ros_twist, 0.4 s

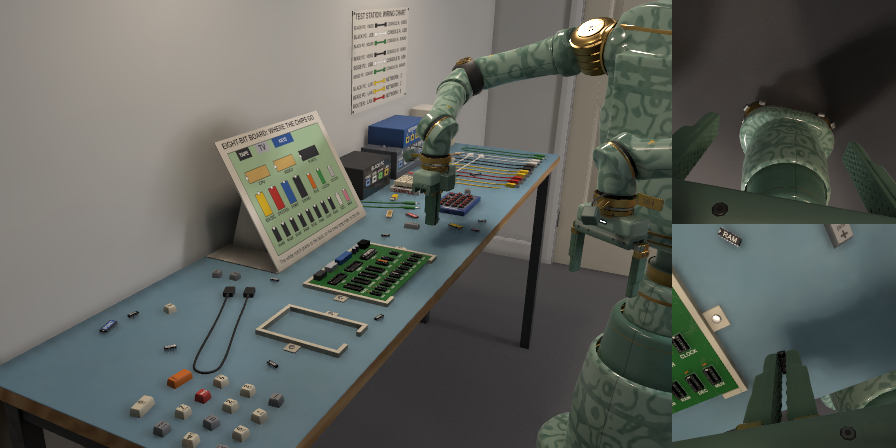R 415 -354 67, 0 0 -100, -94 -33 0, 6. L 399 95 95, 1 0 -100, -1 -100 0, 110. Base. Camera 1337 757 574, -48 -81 -34, -86 51 0

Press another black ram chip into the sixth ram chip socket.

right_twist: {linear: {x: 0.208, y: 0.127, z: 0.012}, angular: {x: 0.00, y: 0.01, z: 0.22}}
right_gripper: {position: 0.000}
left_twist: {linear: {x: 0.000, y: 0.000, z: 0.000}, angular: {x: 0.00, y: 0.00, z: 0.00}}
left_gripper: {position: 0.110}
cmd_vel: {linear: {x: 0.000, y: 0.000}, angular: {z: 0.000}}
